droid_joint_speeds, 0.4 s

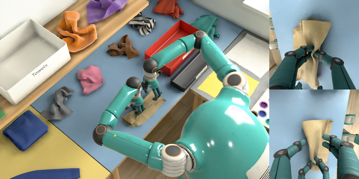R joints 105 54 -70 109 -91 90 79, 466 -85 64, -2 1 -100, -100 1 2, 45, tips 0 -32 145, 12 30 147, -12 30 147. L joints 103 42 -70 101 -96 91 81, 472 28 34, -2 -1 -100, 100 1 -2, 0, tips 0 6 143, 12 -8 145, -12 -8 145. Torso joints 364. Base. Camera -197 725 1614, 40 -41 -82, -76 -65 -4

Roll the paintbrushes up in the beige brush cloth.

[-0.03, -0.05, -0.04, -0.05, -0.06, -0.02, -0.03, 0.57, 0.000, -0.010, 0.001, 0.000, 0.011, 0.000, 0.000, 0.010, 0.000, 0.00, 0.00, 0.00, 0.00, 0.00, 0.00, 0.00, 1.00, 0.000, 0.000, 0.000, 0.000, 0.000, 0.000, 0.000, 0.000, 0.000, 0.000, 0.000, 0.000, 0.000]
